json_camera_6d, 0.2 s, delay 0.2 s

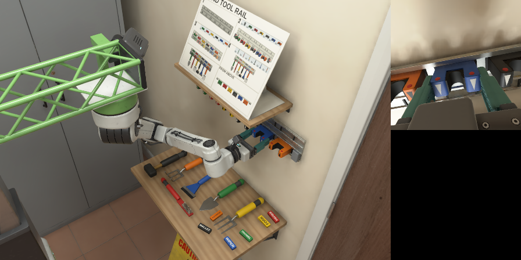R 250 25 1421, 79 -47 39, -60 -53 59, 69. Base. Camera 1375, 0 -74 -68
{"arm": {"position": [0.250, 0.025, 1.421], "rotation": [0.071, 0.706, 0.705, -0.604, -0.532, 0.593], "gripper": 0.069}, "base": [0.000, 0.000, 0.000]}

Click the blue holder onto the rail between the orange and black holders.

{"arm": {"position": [0.252, 0.021, 1.421], "rotation": [0.004, 0.743, 0.669, -0.573, -0.547, 0.610], "gripper": 0.059}, "base": [0.000, 0.000, 0.000]}
